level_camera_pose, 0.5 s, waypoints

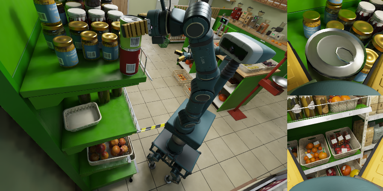R 377 606 1143, -100 7 -4, -5 -6 100, 87. L -20 159 464, -90 27 34, 35 0 94, 87. Camera 1956, 9 71 70, 99 -13 0
R594652536400507496495494600087 L495540366410527534535500594087

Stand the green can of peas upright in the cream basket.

L495539366410527534535500594047
